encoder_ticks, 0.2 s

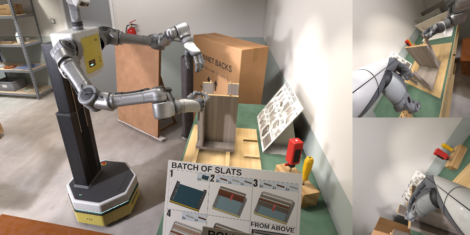R joints 45 45 -17 60 126 -36 28, 857 -327 1063, 27 96 11, 95 -25 -16, 0, tips 18 41 122, 20 58 124, 7 49 68, -11 47 60. L joints 77 28 -50 83 62 -75 24, 763 -25 1099, 0 0 -100, -77 64 0, 67, tips 12 -9 134, 25 -93 135, 7 -93 136, -12 -93 132. Torso joints 862. Base. Camera 976 -1449 1509, -20 87 -45, 98 20 -3
2560,2562,1849,2726,3478,1633,2370,0,18,41,122,20,58,124,7,49,68,-11,47,60,2920,2363,1484,2990,2754,1196,2322,67,12,-9,134,25,-93,135,7,-93,136,-12,-93,132,862,0,0,2048

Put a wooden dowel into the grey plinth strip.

2557,2557,1855,2726,3482,1633,2367,0,19,48,119,20,52,121,7,48,69,-11,47,60,2920,2363,1484,2990,2754,1196,2322,67,12,-8,134,26,-92,135,7,-93,136,-12,-93,132,862,0,0,2048
